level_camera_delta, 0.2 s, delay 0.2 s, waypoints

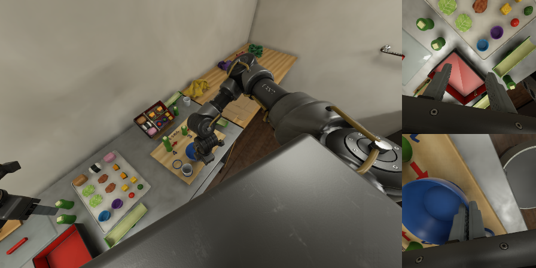R 5 652 295, -7 99 10, 57 12 -81, 3. L -475 459 42, 0 100 0, 99 0 -10, 54. Base. Camera 714, 0 82 57, 100 0 0

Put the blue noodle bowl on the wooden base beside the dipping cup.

R501505500500500500497 L500500500 B500500500
